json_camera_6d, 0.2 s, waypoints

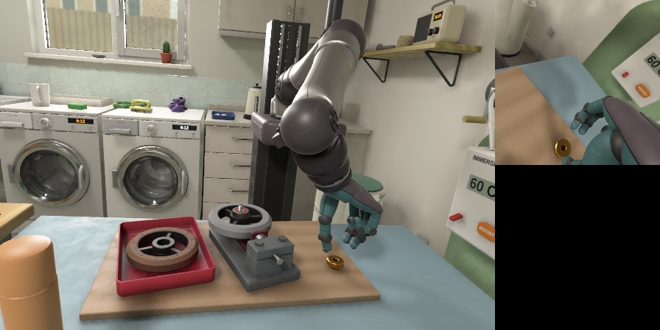R 162 134 546, -7 96 27, 88 -6 46, 39, tips 15 20 124, 24 74 125, 6 74 125, -10 40 66, -22 39 60. Camera 330, 7 -96 -28
{"arm": {"position": [0.162, 0.134, 0.546], "rotation": [-0.460, -0.276, 0.844, 0.885, -0.065, 0.461], "gripper": 0.039, "thumb": [0.015, 0.020, 0.124], "index": [0.024, 0.074, 0.125], "middle": [0.006, 0.074, 0.125], "ring": [-0.010, 0.040, 0.066], "little": [-0.022, 0.039, 0.060]}}

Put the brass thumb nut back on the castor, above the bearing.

{"arm": {"position": [0.158, 0.163, 0.554], "rotation": [-0.455, -0.283, 0.845, 0.887, -0.064, 0.457], "gripper": 0.038, "thumb": [0.015, 0.020, 0.124], "index": [0.024, 0.073, 0.125], "middle": [0.006, 0.074, 0.125], "ring": [-0.010, 0.040, 0.066], "little": [-0.021, 0.039, 0.060]}}
